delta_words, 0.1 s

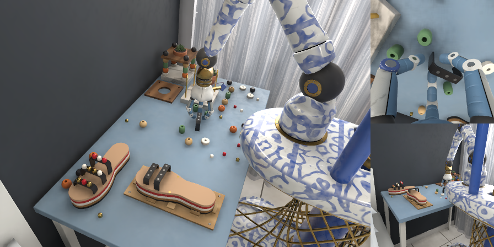R 98 672 849, -1 100 1, -14 1 -99, 29, tips 0 -23 146, 20 11 147, -20 11 147. Base. Camera 1490, 4 65 76, 100 -6 0

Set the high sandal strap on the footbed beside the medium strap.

R right 0 tipaway 0 close 1t500501500i499499500m501500500 B500500500
